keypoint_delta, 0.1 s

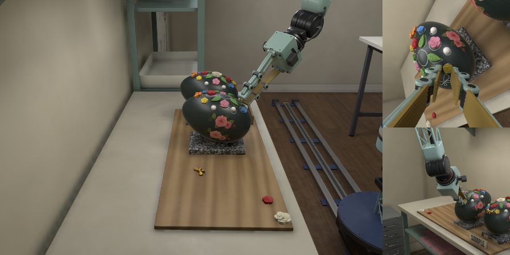R 189 402 1099, -65 64 -42, 48 76 43, 22. Base. Camera 1446, 0 43 90, 100 1 0

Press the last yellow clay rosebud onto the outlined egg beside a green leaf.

R500500499
